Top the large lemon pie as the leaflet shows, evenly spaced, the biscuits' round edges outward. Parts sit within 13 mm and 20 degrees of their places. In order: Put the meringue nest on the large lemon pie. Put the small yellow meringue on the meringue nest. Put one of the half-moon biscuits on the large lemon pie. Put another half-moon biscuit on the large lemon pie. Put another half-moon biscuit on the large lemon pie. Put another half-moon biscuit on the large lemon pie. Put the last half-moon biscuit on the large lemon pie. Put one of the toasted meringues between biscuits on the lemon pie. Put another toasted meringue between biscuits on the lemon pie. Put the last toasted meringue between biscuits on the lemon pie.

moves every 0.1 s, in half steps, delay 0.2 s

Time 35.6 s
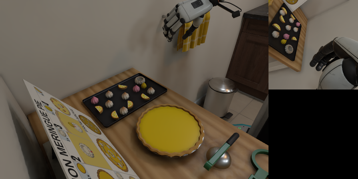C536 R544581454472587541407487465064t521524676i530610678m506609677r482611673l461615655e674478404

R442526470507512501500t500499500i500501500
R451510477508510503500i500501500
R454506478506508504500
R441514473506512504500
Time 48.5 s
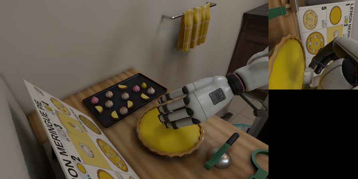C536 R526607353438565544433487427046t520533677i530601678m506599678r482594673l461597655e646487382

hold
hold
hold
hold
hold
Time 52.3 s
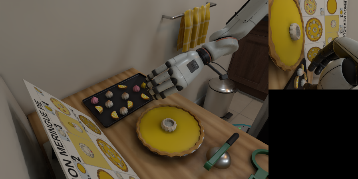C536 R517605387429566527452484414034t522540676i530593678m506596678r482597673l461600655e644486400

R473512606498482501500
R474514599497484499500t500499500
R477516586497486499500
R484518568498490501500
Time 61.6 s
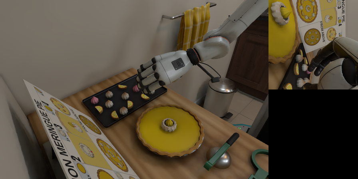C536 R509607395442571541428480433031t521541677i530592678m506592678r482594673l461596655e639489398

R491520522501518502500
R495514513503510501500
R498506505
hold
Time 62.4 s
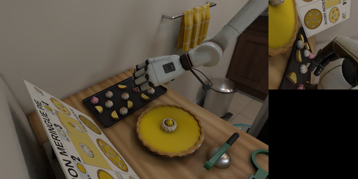C536 R506612402451571551417481448031t521541677i530592678m506592678r482594673l461596655e633493396

R501538497501502502500
R502532499
R502522499t500503500i500496500m500497500r500497500l500497500
R502512499t500505500i500494500m500495500r500494500l500495500
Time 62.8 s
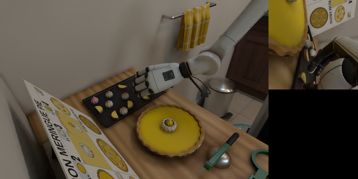C536 R506621402451570552417480448031t521541677i530592678m506592678r482594673l461596655e628496395

R503506501i500494500m500495500l500494500
Rt503505500i500494500m500495500r500494500l500494500
Rt503504500m500496500r500495500
Rt503501500i499498499m500500499r500494500l500495500
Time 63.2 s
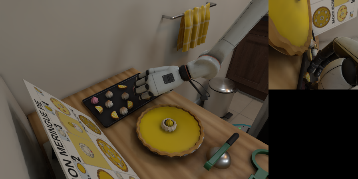C536 R506623402451570552417480448021t518545676i530587678m506587678r482588673l461590655e626498395

Rt503504499i499497499m500501500r500495500l500496500
Rm500501500
R502500499t503505499i500496499m500499500r500498500l500498500
R502494499i500495499
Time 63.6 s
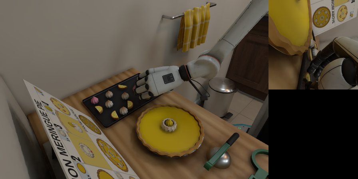C536 R506623402451570552417480448019t518546676i530585679m506586678r482581673l461584655e626498395

R502488499t503505499r500499500l500498500
R501478497t502504499i500496499
R504464485t501504499
R506452466
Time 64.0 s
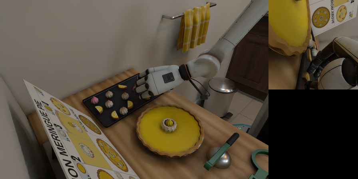C536 R506622402451570552417480448018t520546676i530585679m506585677r482580673l460582655e626497395

R508452438
R511456415500502500500
R511464402
R511470397
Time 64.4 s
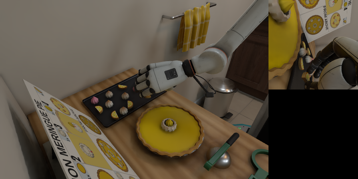C536 R507611389451570552416480449018t520546676i530585679m506585677r482579673l460582655e633493390

R512474395500502500500
R512480395
R511486393t500505499
R511490393498500501500m500499500
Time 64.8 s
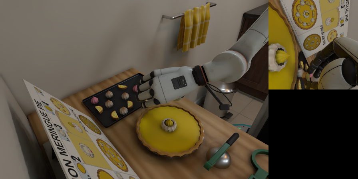C536 R509607370452570553416480450018t520546676i530585679m506585677r482579673l460582655e636492384

R512496404497502499500i500495499r500499500
R510500418
R507506441
R505510464
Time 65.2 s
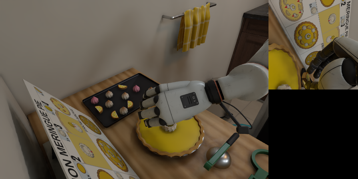C536 R510606348454571553415481451017t519547676i530585679m506584677r482579673l460582655e636495375

R502508486
Rt501504499i499496498
hold
hold
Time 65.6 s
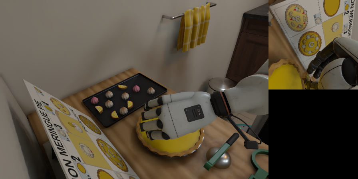C536 R511608341454571553415481451017t519547676i531585679m506584677r482579673l460582655e635498370

Ri500496499
hold
R503504501
R501514502
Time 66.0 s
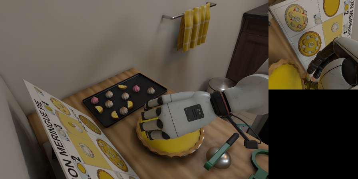C536 R511608341453571553415481451017t519546676i530585678m506584677r482579673l460582655e635498370

R500524500501502502500
R500528500
R503522501
R501514502500500500500
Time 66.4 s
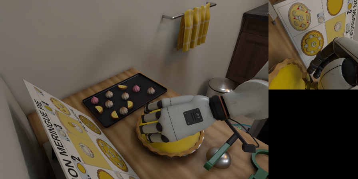C536 R511612341454571553415480452017t519546676i530585679m506584677r482579673l460582655e633499369

R501510502t501502500i500498500
R501506502t501500500i500499500
R501502502t500499500i500501500m500501500r500501500l500501500
Rt500498500i500502500m500502500r500502500l500502500
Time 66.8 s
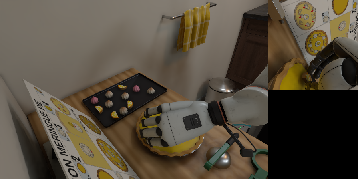C536 R511615341454570554415480452017t519546677i530585679m506584677r482579673l460582655e631501367

Rt500498500i500503500m500503500r500503500l500503500
Rt500497500i500503500m500504500r500504500l500504500
Rt501496500i500506499m500506500r500511500l501510500
Rt502497500i499504499r500511500l501510500
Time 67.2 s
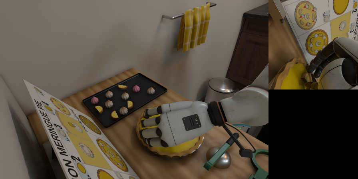C536 R511615341454570554415480452022t519544677i530588679m506587677r482581673l460584655e631501367

Rl500508500
R503492501
R503482501t501500500
R498470510500498500500
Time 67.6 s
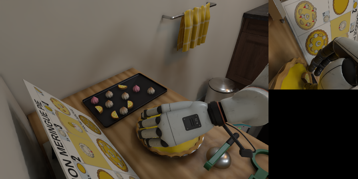C536 R511615341454570554415480452030t520541677i530592678m506592677r482592673l461595655e631501367

R492462530500496500500
R482462555501490502500t500497500i500503500m500503500r500503500l500503500
R472470580501486502500
R466480596500482500500
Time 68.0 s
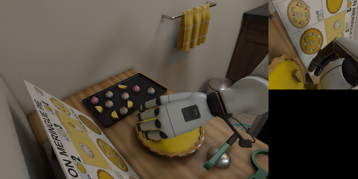C536 R509609345452570553416480450031t521540677i530592678m506592677r482593673l461596655e633498370

R466488600500482500500
R470494594501484502500t501500500
R471496587501486502500
R474498581501486502500
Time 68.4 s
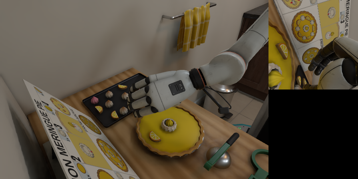C536 R502605364445569547423480439036t521538677i530595678m506595677r482596673l461599655e634494382

R473498579501486502500
R474502576500486500500
R474502576501486502500
R473502579501486502500
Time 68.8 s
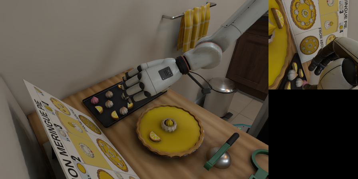C536 R495605381440569541431480431036t521538677i530595678m506595677r482596673l461599655e632494391

R472502580501486502500
R471504583501486502500
R468508591501484502500
R464512597501482502500
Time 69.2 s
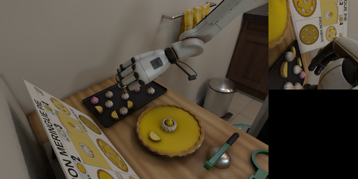C536 R489606397435568534439480423036t521538677i530595678m506595677r482596673l461599655e627497400

R468514595500482500500
R474516581500484500500
R483516557501490502500
R490516534501494502500
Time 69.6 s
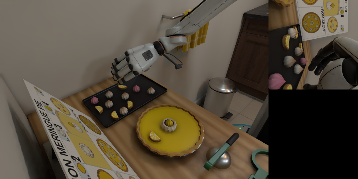C536 R481609417431568525450480416036t521538677i530595678m506595677r482596673l461599655e620504412

R495508513
R500500504
hold
hold
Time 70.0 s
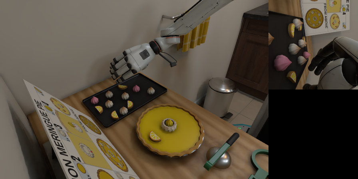C536 R479612423429567522454480414036t521538677i530595678m506595677r482596673l461599655e617509418

hold
R502498499
hold
R501496497
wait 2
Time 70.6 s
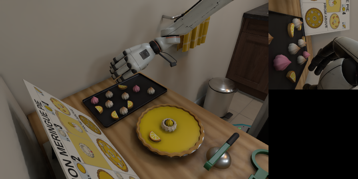C536 R479612423429567523453480414036t521538677i530595678m506595677r482596673l461599655e617509418

hold
R503514501498498501500
R504532500498496501500
R504542500500496500500
R502540499500496500500t500503500i500498500m500498500r500498500l500498500
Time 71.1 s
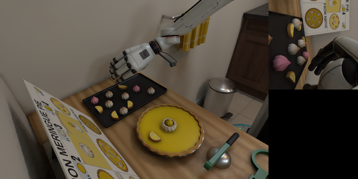C536 R479614423429567522454479414036t521538677i530595678m506595677r482596673l461599655e615511419

R502530499i500499500m500500501
R502524499t500505499i500498500m500499500r500495500l500495500
R502512499t500504500i500496500m500496500r500495500l500495500
R504508498t501504500i500490500m500490500r500494500l500494500
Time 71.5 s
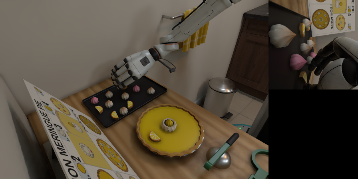C536 R479622423429567520456479413033t522540677i530594678m506594678r482594673l461597655e612515420

Ri500495500m500495500r500494500l500494500
Rt502503501i500495500m500495500l500495500
Rt503503501i500497500m500497500
Rt503504500
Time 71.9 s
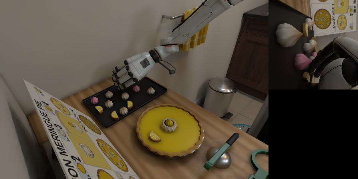C536 R479623423428567520456480413021t518544676i530586678m506587678r482587673l460590655e612515420

Rt503503499i500498499m500500499r500496500l501496500
R502500499t504505498
R502496499i500497499
R501488497t503506499i500495499m500498500r500497500l500498500
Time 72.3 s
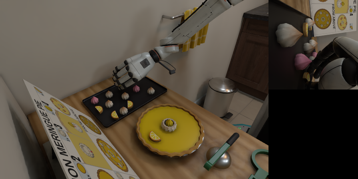C536 R479623423429567520456480413018t518546677i530586678m506584677r482583673l461585655e612515420

R503476496t502504500i500495499m500498500
R509456491501498502500t500503500
R517440479501494502500
R531430454500490500500i500496499
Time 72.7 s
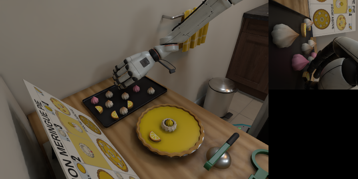C536 R479621423429567520456479413017t520547676i530586678m506583677r482579673l461582655e613514419

R546436434499486498500t501504499
R557446415500482500500
R562458406500478500500
R564470403499476498500t501505499
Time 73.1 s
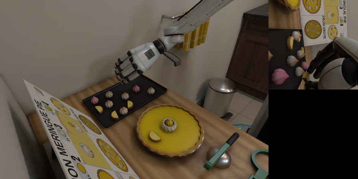C536 R485608413427566515462479410017t520546677i530585678m506583677r482579673l461582655e621504416

R563478404499476498500
R564484401499476498500
R565488400499476498500
R567492399499476498500
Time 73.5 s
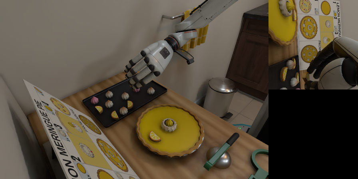C536 R499600390425566502480479404016t520547677i530586678m506583677r482579673l461582655e631494408

R567496399500476500500
R566500397500476500500
R565504398499476498500
R565510398499476498500
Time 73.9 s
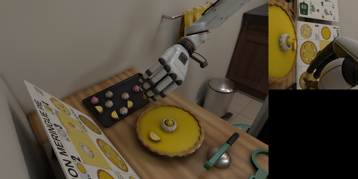C536 R512599370426566491494480402016t520547677i530586678m506583677r482579673l461582655e636491404

R563514404499476498500
R556520413499478498500t500504499
R547526427497482499500
R531530450497486499500t500505499
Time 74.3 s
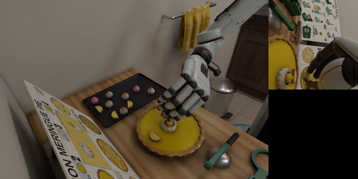C536 R525601348428567479510480403016t520547677i530586678m506583677r482579673l461582655e639489398

R519528471t501505499
R510516489500496500500
Rt501503499
hold
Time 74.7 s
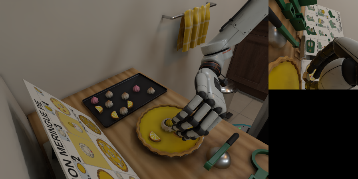C536 R532606336431567472519480404016t519547677i530586678m506583677r482579673l461582655e637491394

hold
hold
hold
R501500502
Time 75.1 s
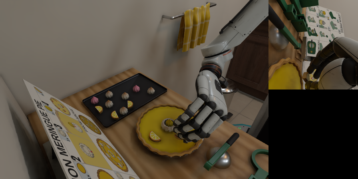C536 R533607335431567471520480404016t519547676i530586678m506583677r482579673l461582655e636491394

hold
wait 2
R501510502
R501520502
R501526502
